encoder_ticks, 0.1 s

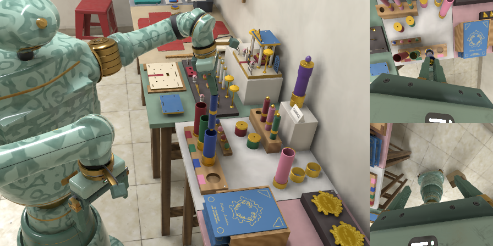R joints 122 29 -100 107 -102 103 -137, 434 -96 284, 0 0 -100, 0 -100 0, 110. L joints 109 85 -73 127 143 -136 -60, 377 407 329, 25 13 -96, 48 -88 0, 11. Torso joints 315. Base. Camera 885 -413 941, -47 63 -61, 78 62 4
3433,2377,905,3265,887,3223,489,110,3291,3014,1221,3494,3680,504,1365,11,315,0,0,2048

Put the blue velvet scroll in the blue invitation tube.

3433,2377,905,3265,887,3223,489,110,3273,3022,1218,3503,3646,535,1344,0,315,0,0,2048
